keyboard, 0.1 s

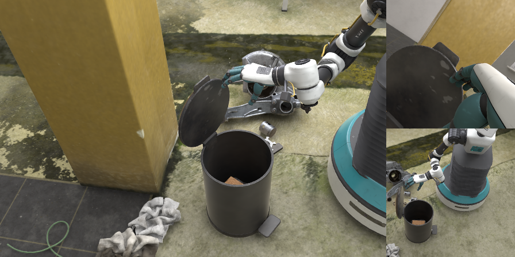R 63 884 950, -50 85 17, -78 -53 32, 89, tips 15 -5 125, 21 98 125, 4 99 126, -13 99 122, -28 98 106. Camera 1441, -7 74 67, 100 9 0

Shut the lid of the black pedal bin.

> a12 r16 s9 i1
